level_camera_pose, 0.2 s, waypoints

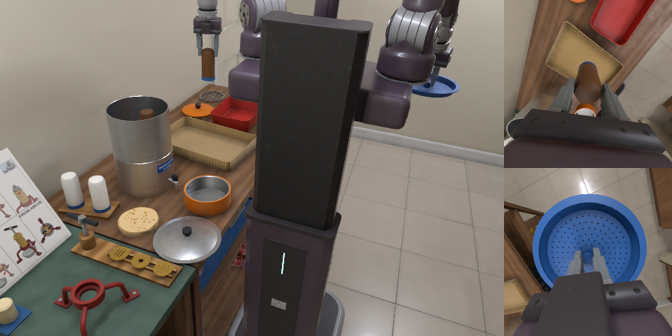R 620 457 1286, 14 97 20, 83 0 -56, 21. L -148 433 1449, -1 100 3, 100 2 -6, 49. Base. Camera 1579, 2 54 84, 100 -3 0
R655614572514597520583500444021 L463608612499600503600502494049 B500500500

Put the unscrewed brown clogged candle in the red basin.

R655614571514597520583500444016 L470613621496599510598505481039
